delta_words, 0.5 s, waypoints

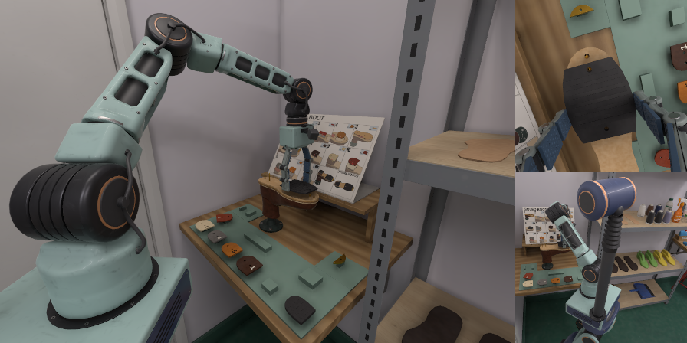R 118 275 703, 1 100 0, -78 1 -63, 88. Base. Camera 1284, -1 32 95, 100 4 0

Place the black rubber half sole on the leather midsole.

R down 13 near 1 close 4
